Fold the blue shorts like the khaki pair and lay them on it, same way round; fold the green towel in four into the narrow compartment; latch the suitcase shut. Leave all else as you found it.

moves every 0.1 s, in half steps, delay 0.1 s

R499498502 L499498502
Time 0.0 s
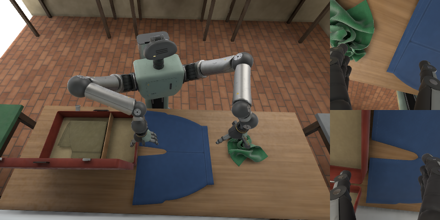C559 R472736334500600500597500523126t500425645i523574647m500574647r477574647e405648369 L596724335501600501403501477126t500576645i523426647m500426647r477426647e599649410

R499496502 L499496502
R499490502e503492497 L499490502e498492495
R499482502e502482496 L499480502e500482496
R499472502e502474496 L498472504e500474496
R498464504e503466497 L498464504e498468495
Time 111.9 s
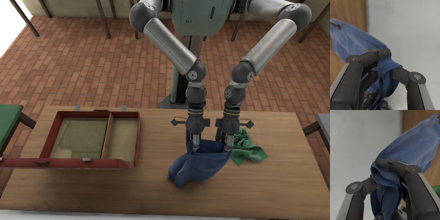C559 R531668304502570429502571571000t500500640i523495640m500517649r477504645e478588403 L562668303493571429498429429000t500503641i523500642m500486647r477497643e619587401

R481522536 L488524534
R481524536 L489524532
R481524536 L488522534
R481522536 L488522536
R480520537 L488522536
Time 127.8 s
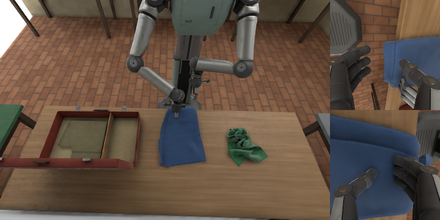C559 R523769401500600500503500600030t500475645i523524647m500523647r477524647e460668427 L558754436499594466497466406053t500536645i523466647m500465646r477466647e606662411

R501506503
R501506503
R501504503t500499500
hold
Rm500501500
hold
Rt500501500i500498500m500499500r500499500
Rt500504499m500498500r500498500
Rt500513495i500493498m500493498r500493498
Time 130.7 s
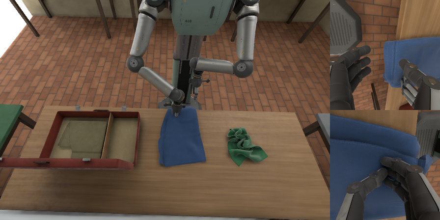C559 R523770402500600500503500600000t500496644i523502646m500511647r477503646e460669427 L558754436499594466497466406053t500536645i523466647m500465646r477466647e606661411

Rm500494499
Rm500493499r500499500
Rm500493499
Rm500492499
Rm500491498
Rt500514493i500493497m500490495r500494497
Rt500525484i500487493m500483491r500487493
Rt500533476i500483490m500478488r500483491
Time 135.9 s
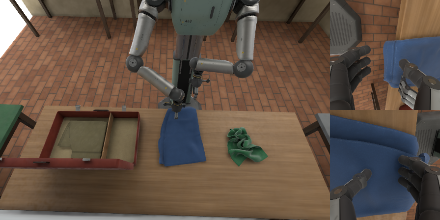C559 R523768400500600500503500600050t500465645i523533647m500533646r477533646e459668426 L558754436499594466497466406053t500536645i523466647m500465646r477466647e606662411

R502510496
R502510496
R501510498
R498506499
hold
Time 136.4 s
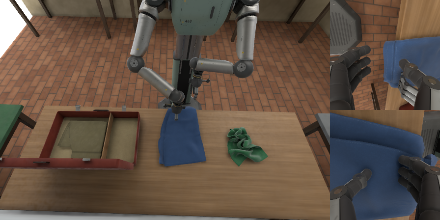C559 R523770399500600500503500600050t500465645i523533647m500533646r477533646e461668426 L558754436499594466497466406053t500536645i523466647m500465646r477466647e606661411

Rm500500501
Rt500499500
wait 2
R499502502t500501500i500498500m500498500r500498500
Rt500504500m500497500
Rt500515497i500492499m500492499r500493499
Rt500524493i500487497m500487497r500487498
Rt500529489i500483496m500483496r500483496
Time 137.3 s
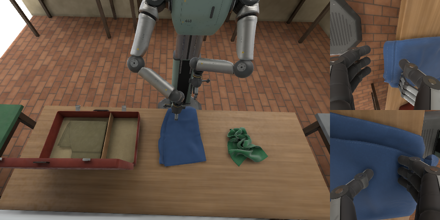C559 R523770399500600500503500600040t500472644i523530646m500530647r477530646e461668426 L558754436499594466497466406053t500536645i523466647m500465646r477466647e606661411

Rt500522492i500486497m500485497r500485497
R500500504t500510498i500491499m500491499r500491499
Rt500499503i500497501m500497501r500497501
Rt500495504i500500501m500500501r500500501
Rt500490505i500505502m500505502r500504502
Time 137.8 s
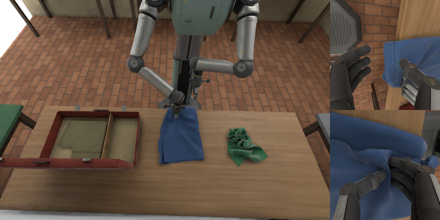C559 R523771399500600500503500600006t500491640i523515644m500515644r477515644e461668426 L558754436499594466497466406053t500536645i523466647m500465646r477466647e606661411

Rt500485505i500509502m500509502r500508502
Rt500484504i500509502m500510502r500509502
Ri500509502m500509502r500509502
Rt500491502i500507502m500508502r500508502
Rt500494501i500506501
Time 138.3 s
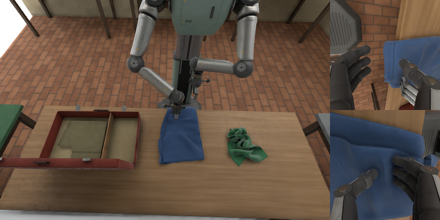C559 R523771399500600500503500600029t500476644i523523646m500523646r477523646e460668426 L558754436499594466497466406053t500536645i523466647m500465646r477466647e606661411

Rt500495501i500505501m500505501r500505501
Rt500500501i500501500m500501500r500501500
R500502504t500510498i500494499m500494499r500495499
Rt500521493i500488497m500488497r500489497
Rt500530486i500483495m500484495r500484495
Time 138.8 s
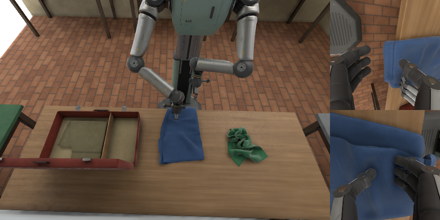C559 R523770399500600500503500600030t500476645i523524646m500523646r477523646e460668426 L558754436499594466497466406053t500536645i523466647m500465646r477466647e606662411

Rt500526487i500485495m500485495r500485495
Rt500515494i500490498m500490498r500490498
Rt500502501i500497500m500495500r500496500
R500498504t500498503i500500502m500495500r500499502
Rt500496504i500501502m500496500r500501502
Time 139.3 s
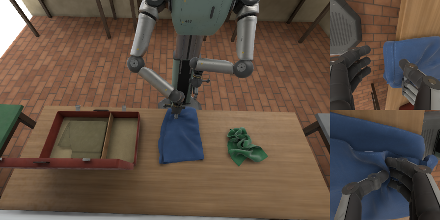C559 R523771400500600500503500600000t500497637i523509643m500513645r477509643e460668426 L558754436499594466497466406053t500536645i523466647m500465646r477466647e606661411

Rt500501502i500498501m500494499r500498501
R501500503t500501501
Rt500509496i500494498m500491497r500494498
Rt500511495i500493498m500489496r500493498
R500500504t500518490i500489496m500485494r500489496
Rt500519488i500489496m500483493r500489496
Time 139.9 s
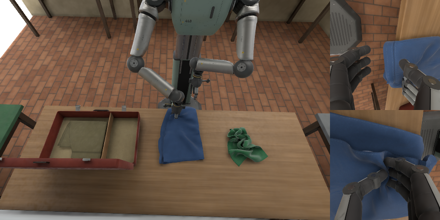C559 R523771400500600500503500600000t500496640i523505643m500512646r477506643e460668426 L558754436499594466497466406053t500536645i523466647m500465646r477466647e606661411

Rt500520488i500491496m500482493
Rt500520487i500493497m500481492r500493497
Rm500480492r500494497
Ri500495498
Rm500479492
Rt500520487r500495498
R498498504
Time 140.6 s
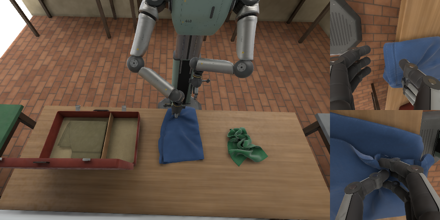C559 R523770400500600500503500600000t500499640i523498641m500513646r477498641e460668426 L558754436499594466497466406053t500536645i523466647m500465646r477466647e606661411

R498492504
R498486504i500496498m500478491r500495498
R498482504
R498482504t500518488i500497499m500476490r500495498
R499482502
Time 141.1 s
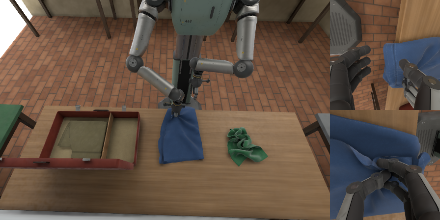C559 R522768401500600500503500600000t500501639i523495640m500515647r477497641e459668426 L558754436499594466497466406053t500536645i523466647m500465646r477466647e606662411

R499480502t500518488
R497480501m500475490r500495498
R499486502
Ri500498500
Rt500518487m500474489
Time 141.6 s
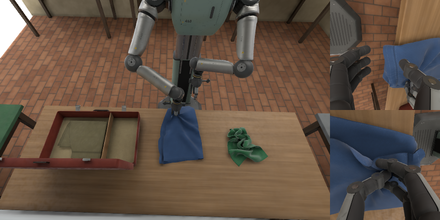C559 R522764401500600500503500600000t500502639i523493639m500515648r477495641e458666426 L558754436499594466497466406053t500536645i523466647m500465646r477466647e606661411

Ri500498499
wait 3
Rr500496498
R497498503
R492500503
R487502501
R485502500
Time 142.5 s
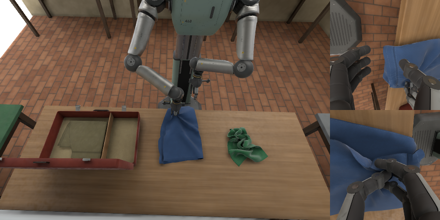C559 R521764401500600500503500600000t500502639i523492639m500515648r477495641e457666426 L558754436499594466497466406053t500536645i523466647m500465646r477466647e606662411

R485502500
R487502501
R487502501
R485502500
R484502502
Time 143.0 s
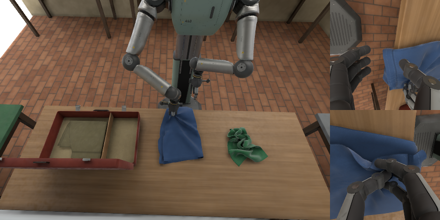C559 R516765400500600500503500600000t500502639i523492639m500515648r477495641e453666427 L558754436499594466497466406053t500536645i523466647m500465646r477466647e606662411

R484502502
R487504501
R492508499
R496512500
R496514500
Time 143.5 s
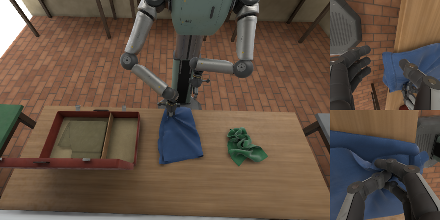C559 R513767400500600500503500600000t500502639i523492639m500515648r477495641e451665428 L558754436499594466497466406053t500536645i523466647m500465646r477466647e606661411

R497512501t500515489i500502501m500476490r500498498
R500506500t500499499i500515505m500490495r500512503
Rt500473505i500528507m500510498r500525505
Rt500461506i500541506m500519498r500537505
Rt500458506m500523499r500531504
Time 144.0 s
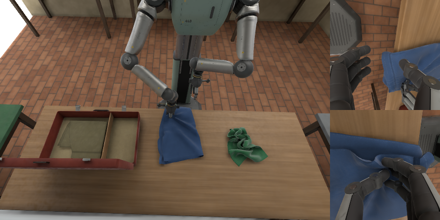C559 R513769400500600500503500600017t500487642i523515646m500521646r477515645e452666429 L558754436499594466497466406053t500536645i523466647m500465646r477466647e606661411

Rt500471502m500516500r500521501
R501498503t500488500m500506500
Ri500503500
hold
hold
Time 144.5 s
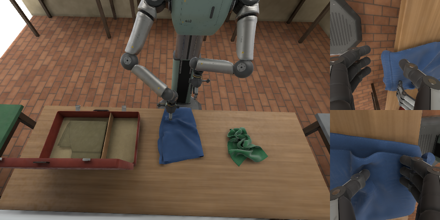C559 R512769400500600500503500600056t500462645i523535646m500536647r477536647e452666429 L558754436499594466497466406053t500536645i523466647m500465646r477466647e606661411

hold
hold
R501478507494500500500t500500501
R503458514489500500500
R504452523487500499500
R506456528487500501500t500501500
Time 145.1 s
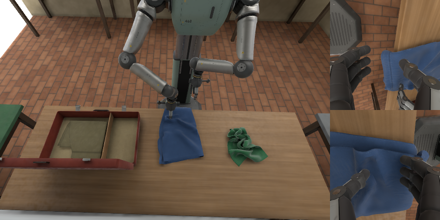C559 R513764402500600495503505600056t500462645i523535646m500536647r477536647e449665430 L558754436499594466497466406053t500536645i523466647m500465646r477466647e606661411

R506464537487502501500
R511470543487500501500
R511478548487500501500
R510482549487500501500
R509488551487500501500
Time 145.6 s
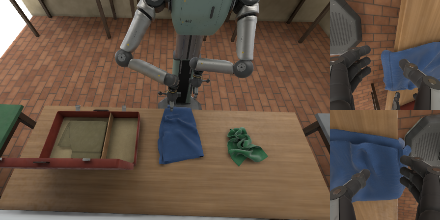C559 R515755413500598481503519598055t500463645i523535646m500536647r477536647e443665435 L558754436499594466497466406053t500536645i523466647m500465646r477466647e606661411

R511492552487500501500
R512494555487500501500
R513496553487500501500
R513498553487500501500
R511500548487500499500
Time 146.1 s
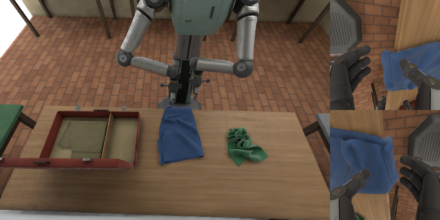C559 R517754427499595469503531595055t500463645i523535646m500536647r477536647e443670440 L558754436499594466497466406053t500536645i523466647m500465646r477466647e606661411

R507500531
hold
hold
hold
hold
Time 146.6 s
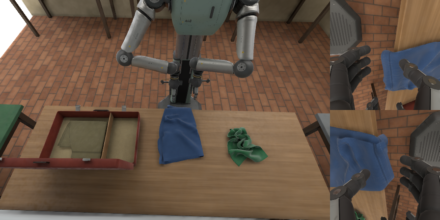C559 R518754431499594466503534594055t500463645i523535646m500536647r477536647e443671441 L558754436499594466497466406053t500536645i523466647m500465646r477466647e606661411

hold
L501498503
R500498500 L502498501 B499500500
R501500498 L501498498 B498500500
R503500497 L502498496 B497499500
R503498497 L502498496 B497499500
R502498494 L502498496 B496499500
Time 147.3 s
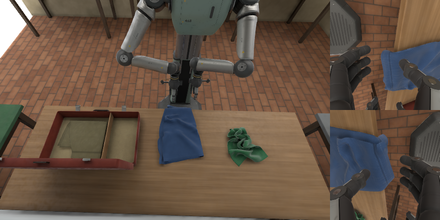C559 R518754431499594466503534594055t500463645i523535646m500536647r477536647e443671442 L558754436499594466497466406053t500536645i523466647m500465646r477466647e607661412

R501498492 L503498493 B496500500
R504498491 L504500491 B495500500
R504498491 L504500491 B494499500
R504498491 L502498490 B494499500
R502498490 L500498489 B493499500
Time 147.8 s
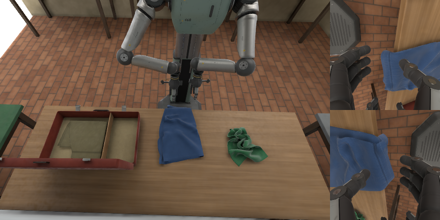C559 R518754431499594466503534594055t500463645i523535646m500536647r477536647e443670444 L558754436499594466497466406053t500536645i523466647m500465646r477466647e609659414

R502500486 L501498487 B492499500
R502500484 L504498484 B492498500
R504498484 L504498484 B492498500
R504498484 L504498484 B491498500
R503498482 L503498482 B490499500
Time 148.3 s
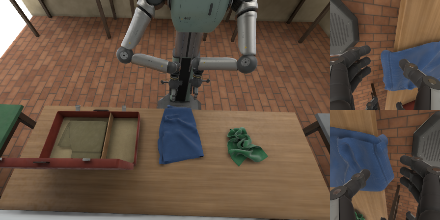C559 R518754430499594466503534594055t500463645i523535646m500536647r477536647e443669446 L558754436499594466497466406053t500536645i523466647m500465646r477466647e611657417

R503498482 L503498482 B489499500
R504498480 L506498481 B489498500
R505498478 L506498481 B488498500
R505498478 L503500477 B488498500
R505500478 L503500476 B487498500
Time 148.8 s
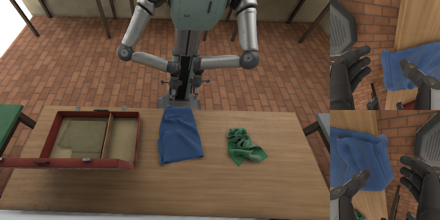C559 R518754430499594466503534594055t500463645i523535646m500536647r477536647e443668450 L558754436499594466497466406053t500536645i523466647m500465646r477466647e614653422

R503498476 L505498476 B487497501
R504498474 L503498476 B486498501
R504498474 L503498476 B486498500
R503498476499500502500 L504498474 B486498499
R504498474 L505498472 B486497500
